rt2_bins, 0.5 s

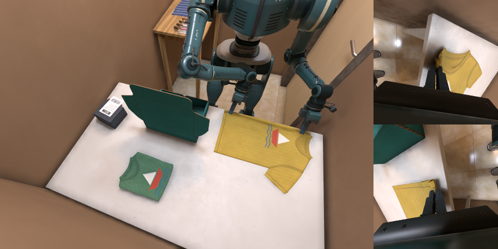R 313 -11 25, 47 -18 -87, -87 8 -49, 4. L 351 347 20, 49 1 -87, 87 -8 49, 4. Base. Camera 878 -81 832, -47 -16 -87, -24 97 -4

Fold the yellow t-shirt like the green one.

0 127 127 131 128 124 128 188 127 128 131 126 127 128 189 128 128 128
